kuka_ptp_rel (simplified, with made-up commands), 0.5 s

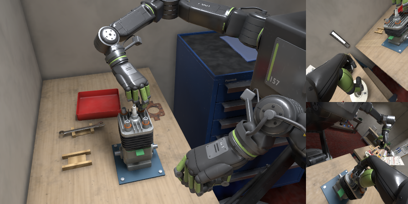R joints 104 55 -113 86 146 -76 -91, 441 -225 205, -5 15 -99, -33 93 16, 4, tips 15 37 124, 24 57 125, 6 56 125, -9 40 61, -21 39 55. L joints 100 54 -93 128 67 -68 57, 434 135 233, 0 0 -100, -92 39 0, 18, tips 17 -23 106, 17 -70 108, 6 -44 74, -10 -40 66, -21 -39 60. Torso joints 432. Base. Camera 666 440 706, -31 -76 -57, -93 38 0

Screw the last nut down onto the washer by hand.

R: PTP_REL {A1 11.43, A2 17.08, A3 -10.99, A4 26.02, A5 -22.70, A6 38.00, A7 48.10}
R: GRIP(0.0)
R: SET_middle({middle_x 0.1, middle_y -1.0, middle_z -0.9})
R: SET_ring({ring_x -0.9, ring_y 0.9, ring_z -2.7})
R: SET_little({little_x -0.2, little_y 1.3, little_z -2.9})
L: PTP_REL {A1 -0.11, A2 -0.12, A3 -0.07, A4 -0.37, A5 0.02, A6 0.16, A7 -0.22}
L: GRIP(18.5)
